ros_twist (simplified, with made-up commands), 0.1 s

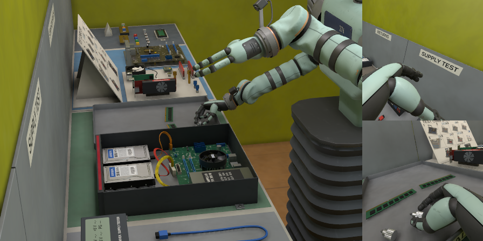R 370 -445 14, 62 53 -58, 64 -77 -1, 9, tips 13 25 104, 13 55 106, 6 37 55. L 482 294 488, 76 -47 -46, -54 -84 -4, 81, tips 13 10 103, 18 -89 104, 3 -89 105. Base. Camera 705 1477 898, -13 -90 -41, -99 15 -2

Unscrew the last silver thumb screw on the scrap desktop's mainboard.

right_twist: {linear: {x: -0.047, y: -0.038, z: 0.135}, angular: {x: -0.11, y: 0.15, z: 0.00}}
right_gripper: {position: 0.009}
right_thumb: {thumb_x: 0.000, thumb_y: 0.000, thumb_z: 0.000}
right_index: {index_x: 0.000, index_y: 0.000, index_z: 0.000}
right_middle: {middle_x: 0.000, middle_y: -0.017, middle_z: -0.012}
left_twist: {linear: {x: 0.000, y: 0.000, z: 0.000}, angular: {x: 0.00, y: 0.00, z: 0.00}}
left_gripper: {position: 0.081}
left_thumb: {thumb_x: 0.000, thumb_y: 0.000, thumb_z: 0.000}
left_index: {index_x: 0.000, index_y: 0.000, index_z: 0.000}
left_middle: {middle_x: 0.000, middle_y: 0.000, middle_z: 0.000}
cmd_vel: {linear: {x: 0.000, y: 0.000}, angular: {z: 0.00}}
